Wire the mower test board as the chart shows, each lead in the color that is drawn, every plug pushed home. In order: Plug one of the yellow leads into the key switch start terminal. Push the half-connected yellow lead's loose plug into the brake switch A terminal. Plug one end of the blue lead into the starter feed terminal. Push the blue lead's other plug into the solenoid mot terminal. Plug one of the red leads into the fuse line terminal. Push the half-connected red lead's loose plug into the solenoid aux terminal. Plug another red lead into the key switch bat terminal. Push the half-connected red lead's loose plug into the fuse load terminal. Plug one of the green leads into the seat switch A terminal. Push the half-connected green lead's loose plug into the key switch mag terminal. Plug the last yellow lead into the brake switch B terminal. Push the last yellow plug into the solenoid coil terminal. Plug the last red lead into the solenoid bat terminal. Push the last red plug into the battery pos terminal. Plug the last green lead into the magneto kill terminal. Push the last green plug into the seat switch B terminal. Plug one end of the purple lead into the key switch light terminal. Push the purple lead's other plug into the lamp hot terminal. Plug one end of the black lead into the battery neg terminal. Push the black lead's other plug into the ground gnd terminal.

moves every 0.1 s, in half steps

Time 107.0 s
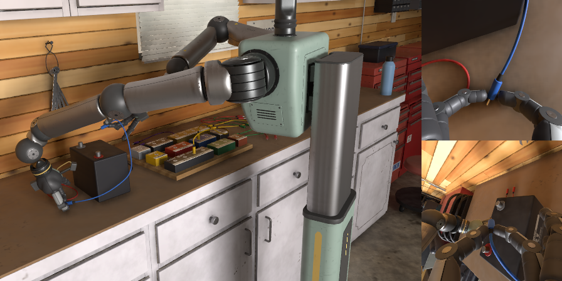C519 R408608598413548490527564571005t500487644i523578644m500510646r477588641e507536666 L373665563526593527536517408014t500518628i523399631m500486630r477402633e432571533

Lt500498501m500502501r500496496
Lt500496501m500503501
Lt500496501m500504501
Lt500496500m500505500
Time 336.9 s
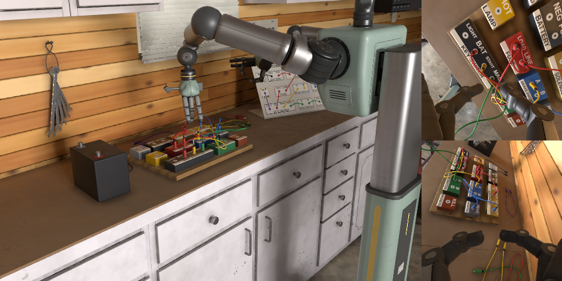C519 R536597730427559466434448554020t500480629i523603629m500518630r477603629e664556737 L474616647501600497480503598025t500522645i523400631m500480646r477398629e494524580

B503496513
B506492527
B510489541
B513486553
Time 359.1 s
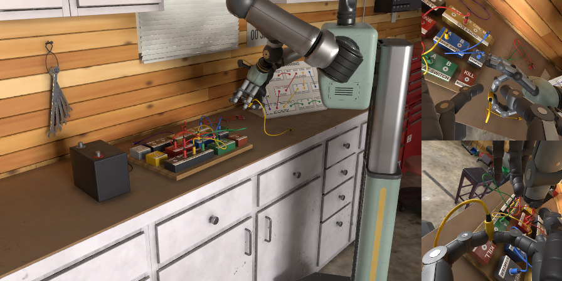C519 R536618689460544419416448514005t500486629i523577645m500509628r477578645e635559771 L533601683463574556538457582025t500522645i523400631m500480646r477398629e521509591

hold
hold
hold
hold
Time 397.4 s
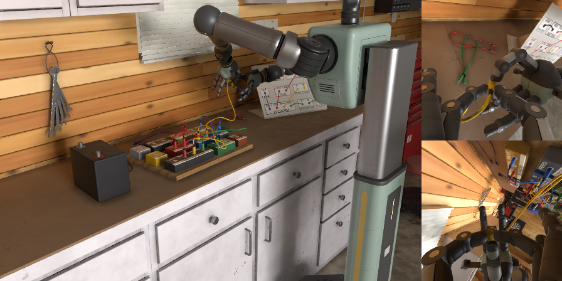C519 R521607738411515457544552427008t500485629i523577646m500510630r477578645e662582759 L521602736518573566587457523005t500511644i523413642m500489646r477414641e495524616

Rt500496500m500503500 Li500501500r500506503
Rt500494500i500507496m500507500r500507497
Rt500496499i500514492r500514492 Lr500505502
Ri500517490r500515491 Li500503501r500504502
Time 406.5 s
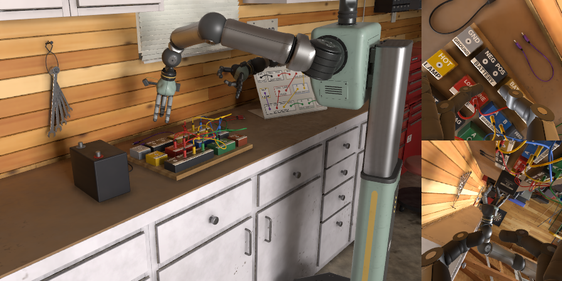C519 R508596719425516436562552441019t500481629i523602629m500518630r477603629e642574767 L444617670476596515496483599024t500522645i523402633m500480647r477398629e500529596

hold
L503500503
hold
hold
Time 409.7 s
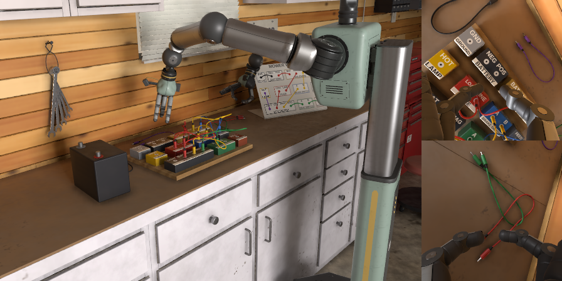C519 R532640788460587471410468528019t500481629i523602629m500518630r477603629e620564766 L445617670476596515496484599024t500522645i523402633m500480647r477398629e500529596

R516530545508566460500e448486484
R516530545511570463500e444486484
R516528545516570465500
R514524540518562471500
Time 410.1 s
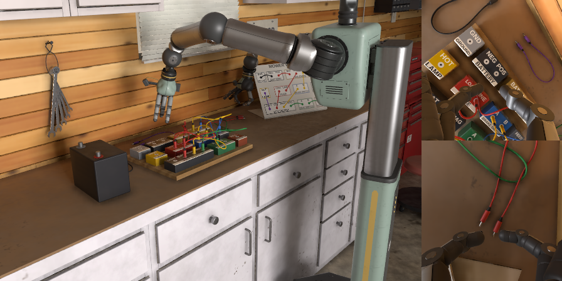C519 R536648802481598496434490574019t500481629i523602629m500518630r477603629e610562763 L445617670476596515496484599024t500522645i523402633m500480647r477398629e500529596

R512522530517552478500
R510518520515538483500
R506510510511524489500
R503502503
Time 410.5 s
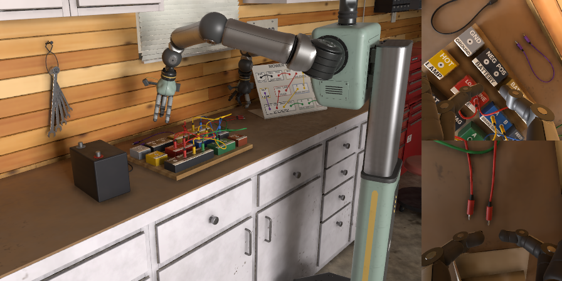C519 R538652808494599509458489590019t500481629i523602629m500518630r477603629e600563758 L445617670476596515496484599024t500522645i523402633m500480647r477398629e500529596

R504500498502502499500
hold
R504498494
hold
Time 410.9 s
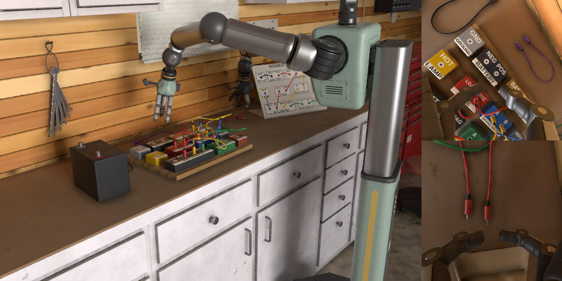C519 R538652808495599510458489590019t500481629i523602629m500518630r477603629e600563758 L445616670476596515496484599024t500522645i523402633m500480647r477398629e500529596

hold
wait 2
R504496494
R505496491
hold
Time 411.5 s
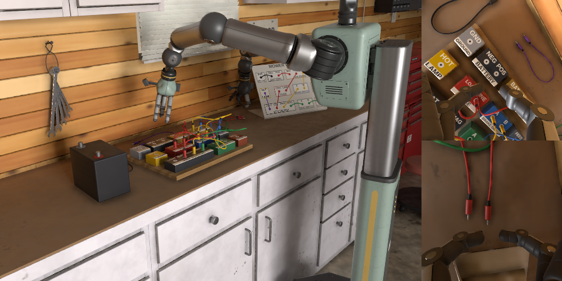C519 R538652808495599510458489590019t500481629i523602629m500518630r477603629e601563759 L445617670476596515496484599024t500522645i523402633m500480647r477398629e500529596

hold
hold
R502504495500496500500
R500514496500490500500
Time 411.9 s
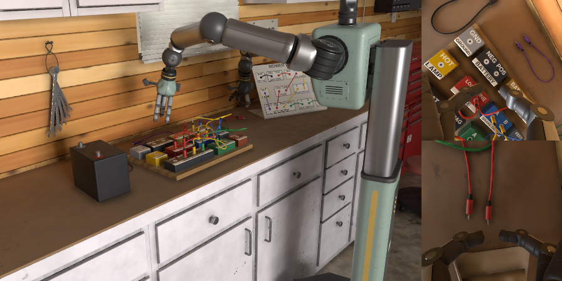C519 R539652808495599510457489590019t500481629i523602629m500518630r477603629e601564759 L445616670476596515496484599024t500522645i523402633m500480647r477398629e500529596

R500528496500484500500
R498536494500480500500
R500542494500478500500
R500540494502480499500
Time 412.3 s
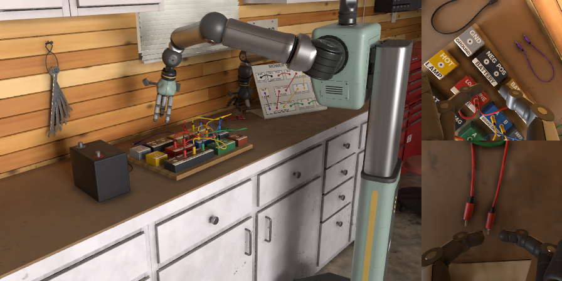C519 R538660807494599509445489583019t500481629i523602629m500518630r477603629e597568756 L445617670476596515496484599024t500522645i523402633m500480647r477398629e500529596

R500532496502488499500
R502522495500494500500t500502500m500499500
R502510495501498502500i500500501m500498499
R503504492t500504499i500498502m500494498r500497502
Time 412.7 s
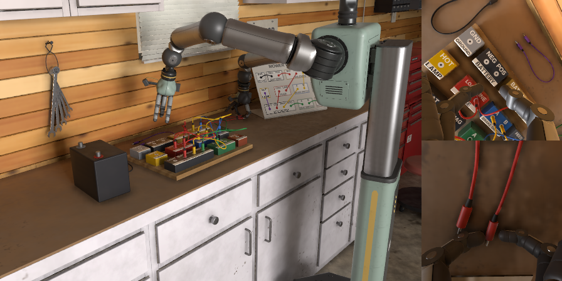C519 R537666808494599509440489579018t500482628i523602629m500517630r477603629e592571752 L445617670476596515496484599024t500522645i523402633m500480647r477398629e500529596

Rt500505498i500494505m500491496r500494505
R506502493t500505498i500494505m500491496r500494505
Rt500498502i500502498m500503502r500503498
Rt500500501i500503498m500499501r500503498
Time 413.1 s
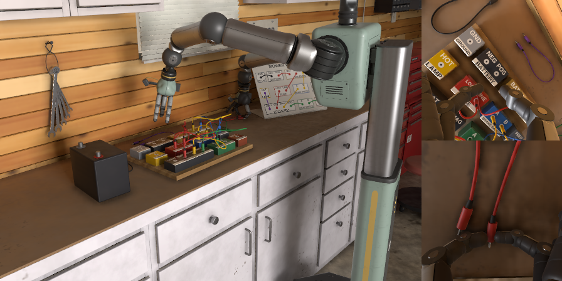C519 R537666808493599509440489579008t500485627i523598633m500511628r477598633e592571752 L445617670476596515496484599024t500522645i523402633m500480647r477398629e500529596

Rt500503500i500498502m500494498r500498501
Rt500506497i500494505m500487493r500494505
Rm500489494r500492506
Rt500508497i500494505m500488494r500495503
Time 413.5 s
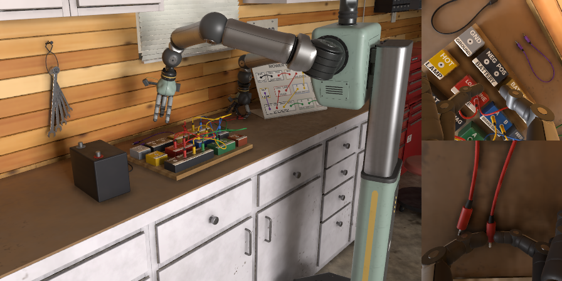C519 R537666808493599509440489579006t500486627i523596635m500510628r477593637e592571752 L445617670476596515496484599024t500522645i523402633m500480647r477398629e500529596

Ri500493505r500497502
hold
Ri500495503r500501499
Ri500495503r500501499
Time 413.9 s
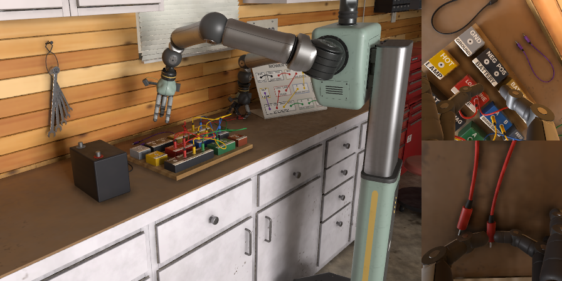C519 R537666808493599509440489579005t500487627i523589640m500510629r477588641e592571752 L445616670476596515496484599024t500522645i523402633m500480647r477398629e500529596

hold
Ri500495503
R506496493
R508488493
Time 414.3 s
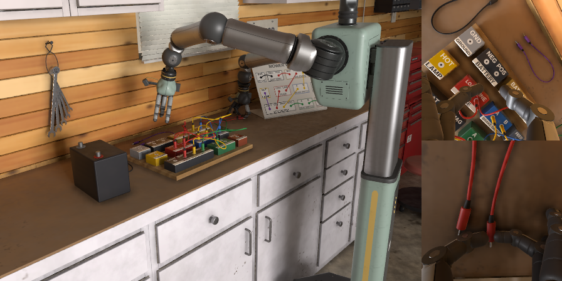C519 R537666808493599509440488579005t500487627i523585642m500510629r477586642e593571752 L445617670476596515496484599024t500522645i523402633m500480647r477398629e500529596

R508470493
R508450493499500503500
R506428493499500509500
R509410494500500515500
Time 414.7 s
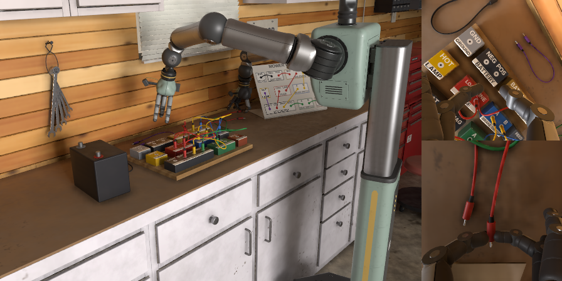C519 R537657807490599509440487579005t500487627i523583643m500510629r477584643e602566759 L445617670476596515496484599024t500522645i523402633m500480647r477398629e500529596

R509392494499500524500e594456546
R509382494497498534500
R509372496498498542500
R507368497497500546500
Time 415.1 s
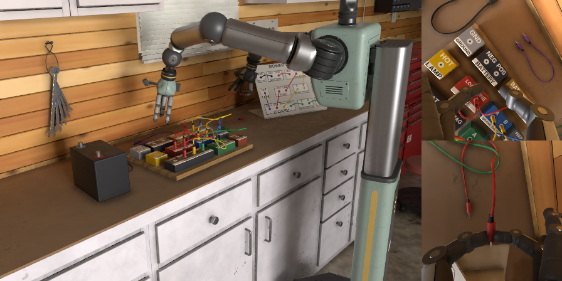C519 R538635807471595508444476579005t500487627i523583643m500510629r477584643e629558768 L445616670476596515496484599024t500522645i523402633m500480647r477398629e500529596

R507366495496498549500
R507364495496498554500
R507366495496498558500
R507368495494496561500
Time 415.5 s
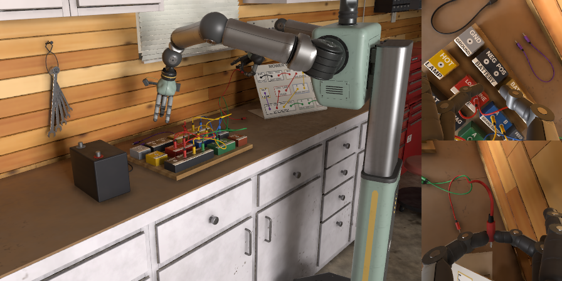C519 R539602807433574506458456579005t500487627i523583643m500510629r477584643e654556769 L445616670476596515496484599024t500522645i523402633m500480647r477398629e500529596

R507372495493496563500
R506378498493496568500t500508496m500486492
R506386493495496567500
R508400488495494562500
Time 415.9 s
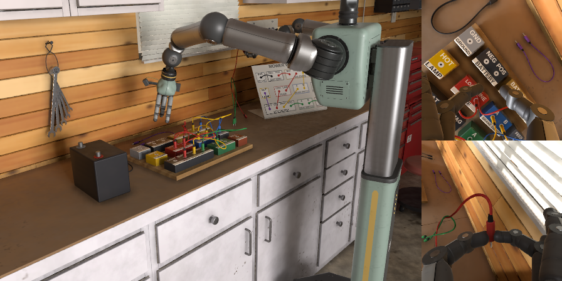C519 R539575806407536502480444581005t500487627i523583643m500510630r477584643e673555764 L445616670476596515496484599024t500522645i523402633m500480647r477398629e500529596

R515424474496494554500
R526450457495494541500
R535470438496494528500
R543486420499492513500
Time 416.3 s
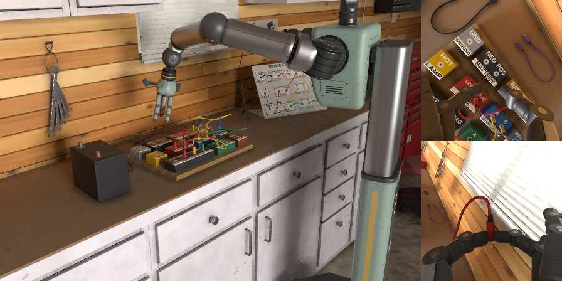C519 R544562797400507497494443582005t500487628i523583643m500510630r477584643e684551758 L445617670476596515496484599024t500522645i523402633m500480647r477398629e500529596

R549496409500492506500e554480467
R552498405499494503500
R549498409501494502500
R543500420500494500500
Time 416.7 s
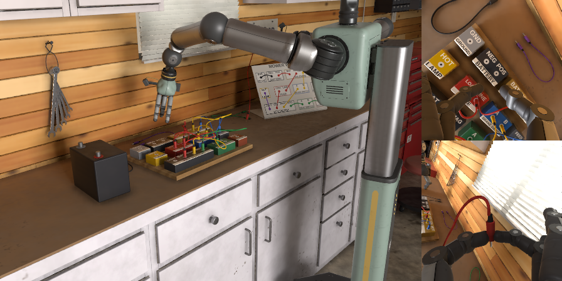C519 R555562778400504493492443582005t500487628i523583643m500510630r477584643e697545749 L445616670476596515496484599024t500522645i523402633m500480647r477398629e500529596

R530498440500494500500
R520500459
R512500478
hold
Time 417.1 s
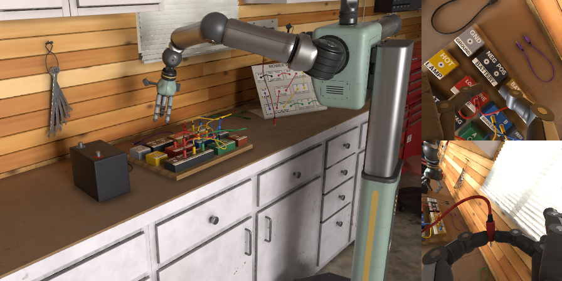C519 R560562769401504491490443582005t500487628i523583643m500510630r477584643e702542744 L445617670476596515496484599024t500522645i523402633m500480647r477398629e500529597

R500498496500498500500
R500498496
hold
hold
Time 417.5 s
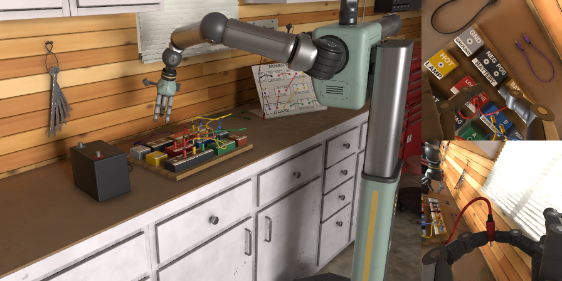C519 R560562768401504490489443582005t500487628i523583643m500510630r477584643e702542744 L445617670476596515496484599024t500522645i523402633m500480647r477398629e500529597

hold
hold
hold
hold
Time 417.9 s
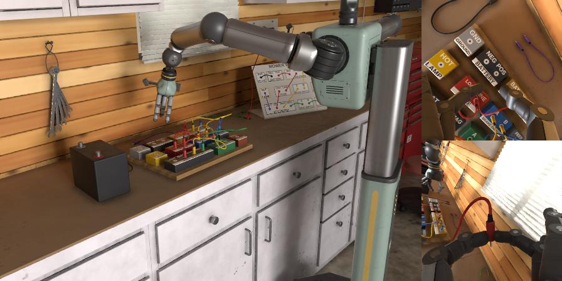C519 R560562768401504490489443582005t500487628i523583643m500510630r477584643e702542744 L445616670476596515496484599024t500522645i523402633m500480647r477398629e500529597

hold
hold
hold
hold
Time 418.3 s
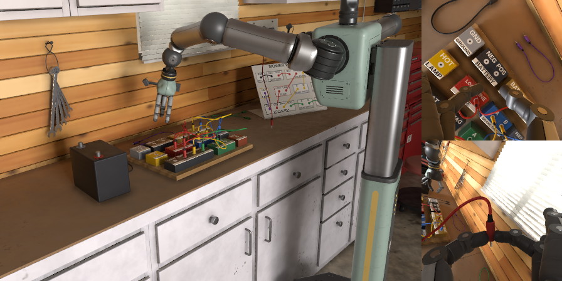C519 R560562768401504490489443582005t500487628i523583643m500510630r477584643e702542744 L445616670476596515496484599024t500522645i523402633m500480647r477398629e500529597

hold
hold
hold
hold
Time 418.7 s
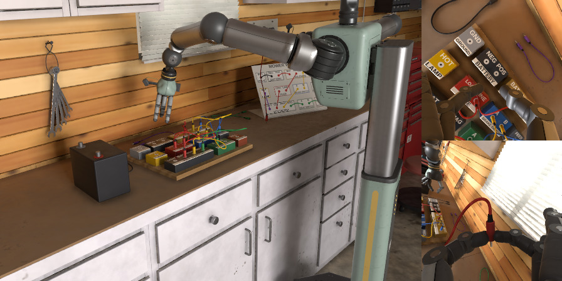C519 R560562768401504490489443582005t500487628i523583643m500510630r477584643e702542744 L445617670476596515496484599024t500522645i523402633m500480647r477398629e500529597

hold
hold
hold
hold
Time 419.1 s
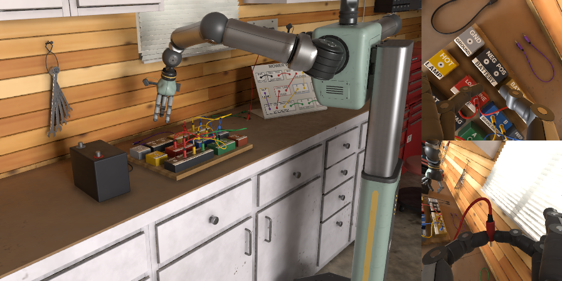C519 R560562768401504490489443582005t500487628i523583643m500510630r477584643e702542744 L445617670476596515496484599024t500522645i523402633m500480647r477398629e500529597

hold
hold
hold
hold
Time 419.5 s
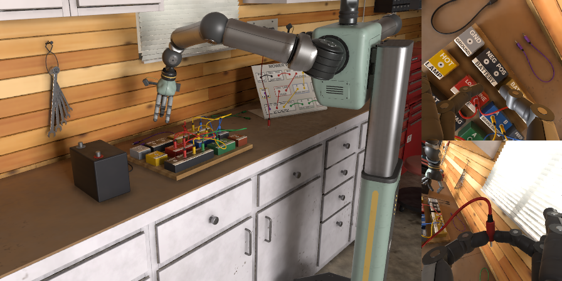C519 R560562768401504490489443582005t500487628i523583643m500510630r477584643e702542744 L445617670476596515496484599024t500522645i523402633m500480647r477398629e500529597

hold
hold
hold
hold
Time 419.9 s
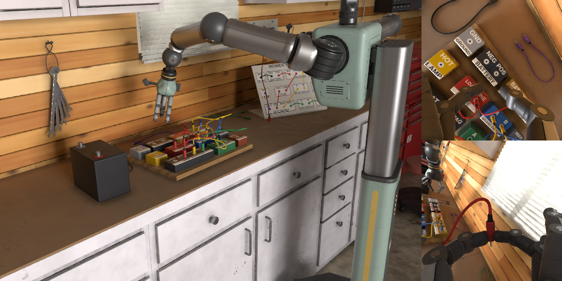C519 R560562768401504490489443582005t500487628i523583643m500510630r477584643e702542744 L445616670476596515496484599024t500522645i523402633m500480647r477398629e500529597

hold
hold
hold
hold
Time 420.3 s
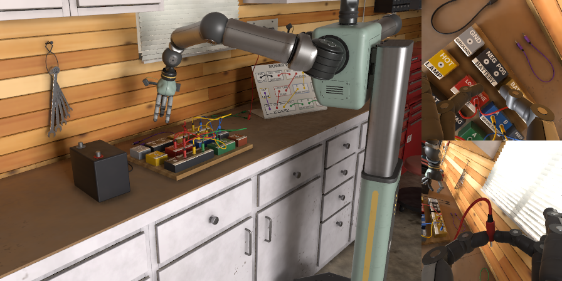C519 R560562768401504490489443582005t500487628i523583643m500510630r477584643e702542744 L445617670476596515496484599024t500522645i523402633m500480647r477398629e500529597

hold
hold
hold
hold
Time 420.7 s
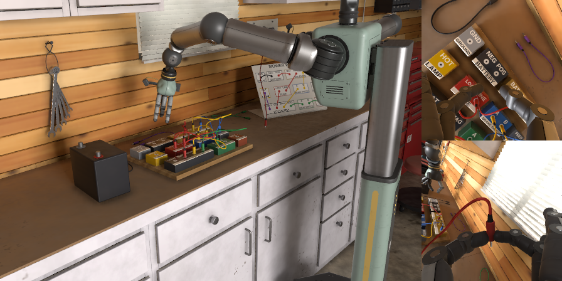C519 R560562768401504490489443582005t500487628i523583643m500510630r477584643e702542744 L445617670476596515496484599024t500522645i523402633m500480647r477398629e500529597

hold
hold
hold
hold
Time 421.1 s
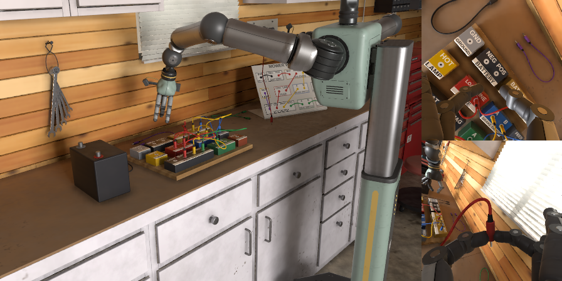C519 R560562768401504490489443582005t500487628i523583643m500510630r477584643e702542744 L445617670476596515496484599024t500522645i523402633m500480647r477398629e500529597

hold
hold
hold
hold
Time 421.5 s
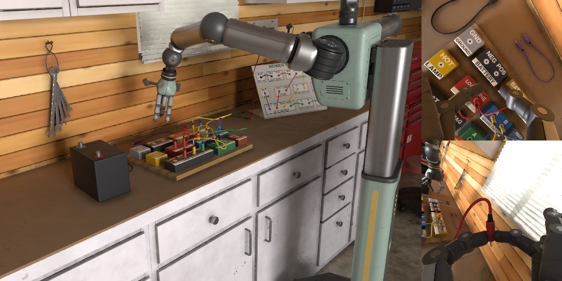C519 R560562768401504490489443582005t500487628i523583643m500510630r477584643e702542744 L445617670476596515496484599024t500522645i523402633m500480647r477398629e500529597

hold
hold
hold
hold
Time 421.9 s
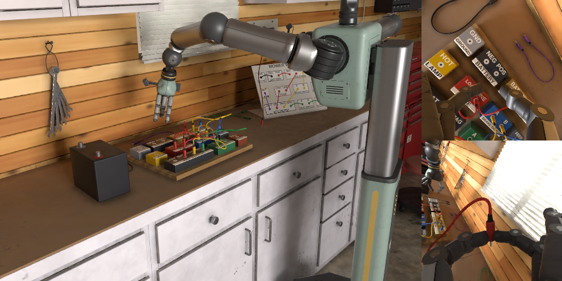C519 R560562768401504490489443582005t500487628i523583643m500510630r477584643e702542744 L445616670476596515496484599024t500522645i523402633m500480647r477398629e500529597

hold
hold
hold
hold
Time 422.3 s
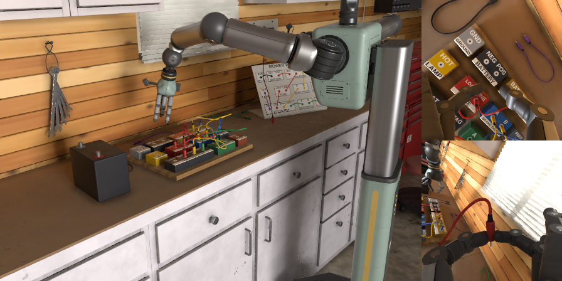C519 R560562768401504490489443582005t500487628i523583643m500510630r477584643e702542744 L445616670476596515496484599024t500522645i523402633m500480647r477398629e500529597

hold
hold
hold
hold
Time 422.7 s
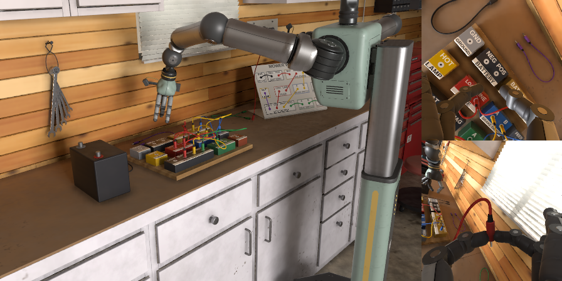C519 R560562768401504490489443582005t500487628i523583643m500510630r477584643e702542744 L445617670476596515496484599024t500522645i523402633m500480647r477398629e500529597

hold
hold
hold
hold
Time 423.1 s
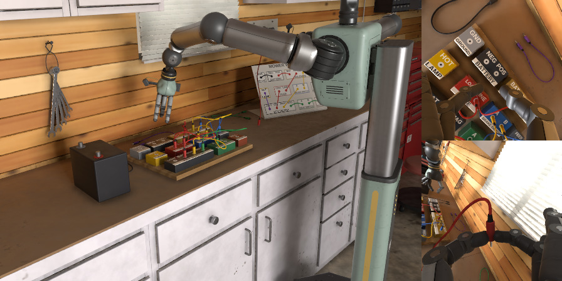C519 R560562768401504490489443582005t500487628i523583643m500510630r477584643e702542744 L445617670476596515496484599024t500522645i523402633m500480647r477398629e500529597

hold
hold
hold
hold
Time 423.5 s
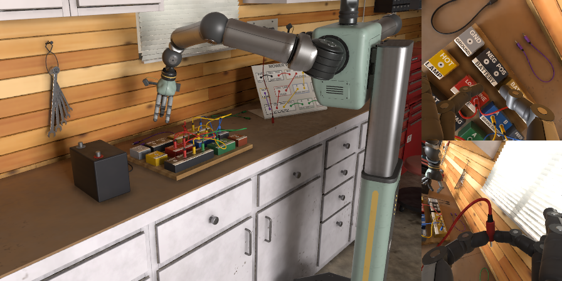C519 R560562768401504490489443582005t500487628i523583643m500510630r477584643e702542744 L445616670476596515496484599024t500522645i523402633m500480647r477398629e500529597

hold
hold
hold
hold
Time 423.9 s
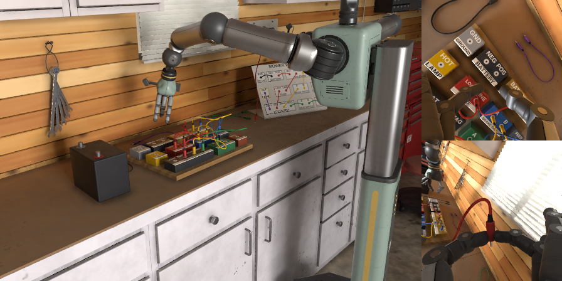C519 R560562768401504490489443582005t500487628i523583643m500510630r477584643e702542744 L445617670476596515496484599024t500522645i523402633m500480647r477398629e500529597

hold
R500506496
R501516493500498500500
R500528489501492497500
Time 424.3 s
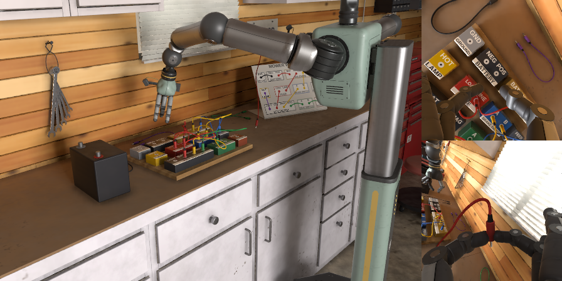C519 R560564768401504489489443582005t500487628i523583643m500510630r477584643e702542745 L445616670476596515496484599024t500522645i523402633m500480647r477398629e500529597

R498536486503486497500
R498542479504480494500
R498546475506476493500
R498546473507474491500
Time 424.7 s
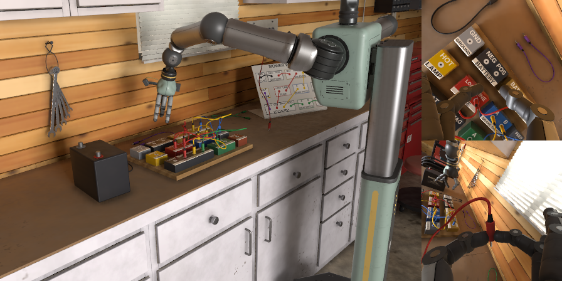C519 R560573764403508476475442577005t500487628i523583643m500510630r477584643e698543748 L445616670476596515496484599024t500522645i523402633m500480647r477398629e500529597

R499544470505472491500
R499542470505470491500
R497544471507472491500
R495546472507472491500
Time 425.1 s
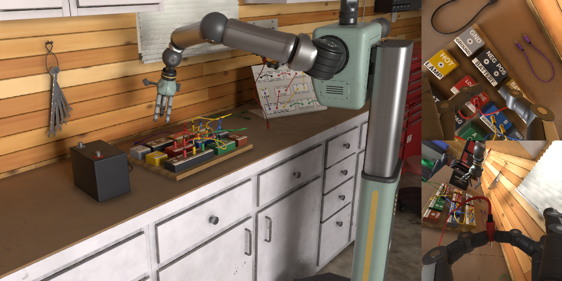C519 R560584758411516456456441567005t500487628i523583643m500510630r477584643e693546753 L445616670476596515496484599024t500522645i523402633m500480647r477398629e500529597

R495544472507472491500
R497544471505472491500
R499544470505472491500 L503498497
R497542471507472491500 L515492500503502501500
